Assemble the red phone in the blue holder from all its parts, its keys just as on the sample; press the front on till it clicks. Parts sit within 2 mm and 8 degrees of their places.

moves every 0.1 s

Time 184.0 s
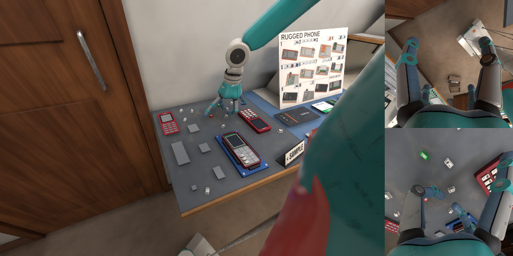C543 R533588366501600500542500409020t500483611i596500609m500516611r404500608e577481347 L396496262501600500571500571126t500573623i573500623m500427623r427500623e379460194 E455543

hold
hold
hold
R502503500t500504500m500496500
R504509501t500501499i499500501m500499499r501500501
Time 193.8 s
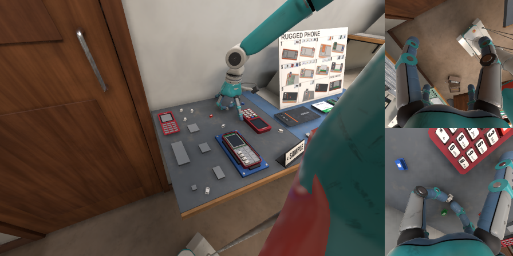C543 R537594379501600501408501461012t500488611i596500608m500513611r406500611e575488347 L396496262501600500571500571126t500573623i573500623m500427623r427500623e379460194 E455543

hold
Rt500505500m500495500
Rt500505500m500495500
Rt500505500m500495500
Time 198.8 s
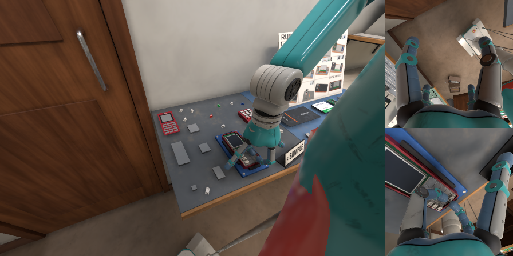C543 R544589310510599489535487407009t500489611i594500611m500511611r407500611e583487344 L396496262501600500571500571126t500573623i573500623m500427623r427500623e379460194 E455543

Ri502500498r497500497
R500498500500501499500i503500497r497500497
R500495501500503500500
R499490504501508500500
R497486510501520500500
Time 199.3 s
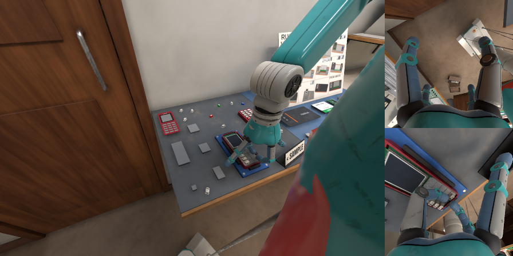C543 R543587311509599489529487405009t500489611i593500611m500511611r407500612e584485344 L396496262501600500571500571126t500573623i573500623m500427623r427500623e379460194 E455543

R495485518502532501500t500496500m500504500
R493490523502542501500t500494500m500506500
R492495526502548501500
R491498527503551501500
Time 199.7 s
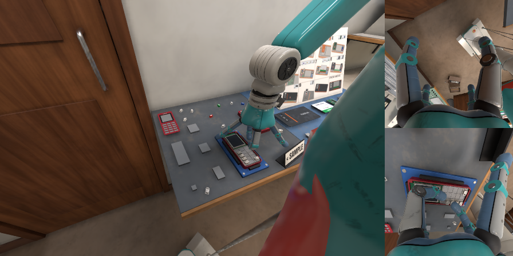C543 R540582321501599489470490405018t500484611i593500611m500515611r407500612e589480343 L396496262501600500571500571126t500573623i573500623m500427623r427500623e379460194 E455543

R491499527503552500500
R491499527503552499500
R491499528503551498500e498502501
R491499527502551498500e495503502
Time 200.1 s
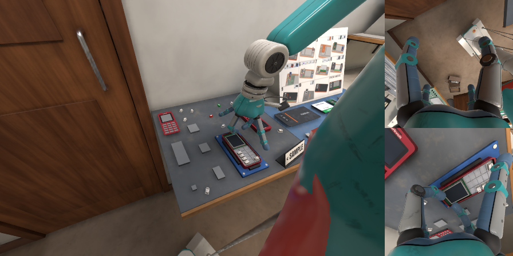C543 R536583333496600496411495454020t500483611i593500611m500517611r407500612e590480342 L396496262501600500571500571126t500573623i573500623m500427623r427500623e379460194 E455543

R490498527502551498500
R490499527501552498500
R491500526500551498500
R492505524500546497500
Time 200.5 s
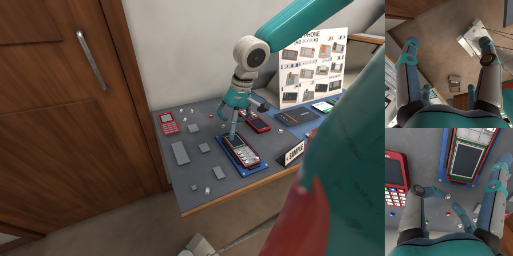C543 R532583346498600500405498531020t500483611i593500611m500517611r407500612e588483343 L396496262501600500571500571126t500573623i573500623m500427623r427500623e379460194 E455543

R493510520500538498500
R495511512500525499500
R499509506500512499500
R500505502
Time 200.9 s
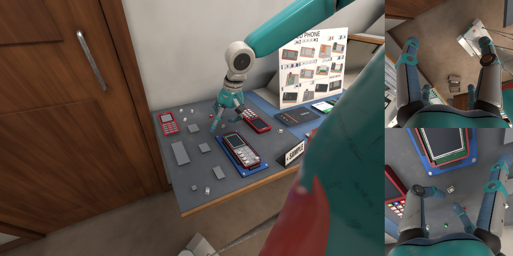C543 R530587352500600500424500565020t500483611i593500611m500517611r407500612e585489343 L396496262501600500571500571126t500573623i573500623m500427623r427500623e379460194 E455543

R500501500501501500500
hold
hold
R499503498t500504500i503500497m500496500
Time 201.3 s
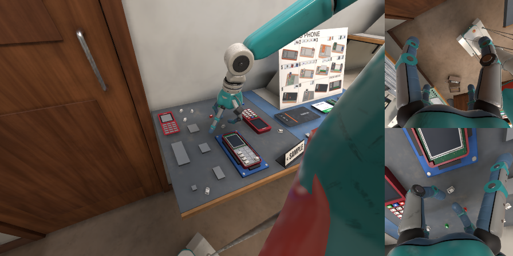C543 R529588352501600501425500566020t500483611i593500611m500517611r407500612e584489343 L396496262501600500571500571126t500573623i573500623m500427623r427500623e379460194 E455543

R498508496t500501500i502500498m500499500r497500497
R498511496t500503500i503500497m500497500r496500497
R499510498t500501500i503500498m500499499r497500497
R500506499r498500498
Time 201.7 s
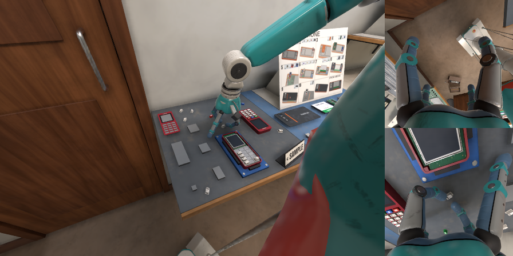C543 R529593351501600501425500566015t500486611i593500611m500514611r406500610e583493343 L396496262501600500571500571126t500573623i573500623m500427623r427500623e379460194 E455543

R500503499m500499500r498500498
R501501499i501500499m500499500r499500500
Ri501500499r499500499
R501499500t500501500i499500500r501500501
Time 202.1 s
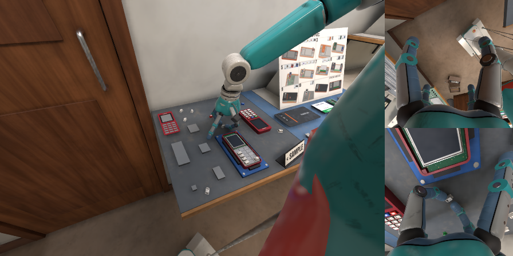C543 R528594351501600501425500566014t500486611i595500609m500514611r404500609e583494343 L396496262501600500571500571126t500573623i573500623m500427623r427500623e379460194 E455543

Rt500503500i501500499m500497500r500500499
Rt500505500m500496500r498500498
Rt500505500m500495500
Rt500505500m500495500
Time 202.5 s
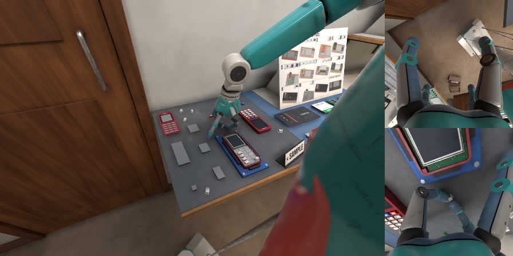C543 R529594351501600501425500566007t500490611i596500608m500510611r406500611e583494343 L396496262501600500571500571126t500573623i573500623m500427623r427500623e379460194 E455543

Rt500505500m500495500
Rt500505500m500495500
Rt500501499i499500501m500499499
Ri498500502r498500498
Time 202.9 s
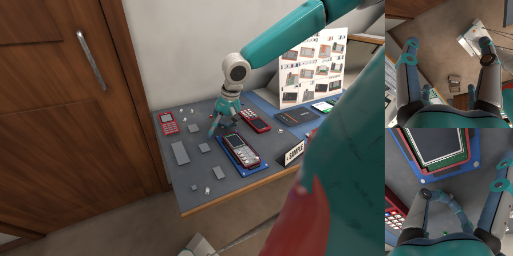C543 R529594351501600501425500566002t500493612i596500608m500509613r406500611e583494343 L396496262501600500571500571126t500573623i573500623m500427623r427500623e379460194 E455543

Rr499500499
Ri498500502
hold
hold
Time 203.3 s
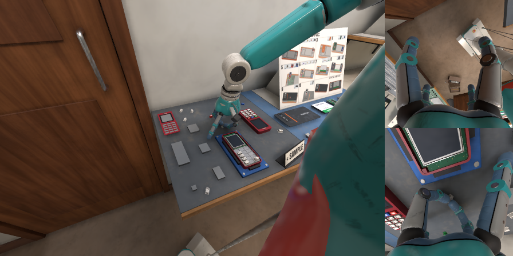C543 R529594351501600501425500566002t500493611i595500610m500509611r407500612e583494343 L396496262501600500571500571126t500573623i573500623m500427623r427500623e379460194 E455543

R500495499e499495502
R500490499
R500481500500499500500
R501475498500497500500
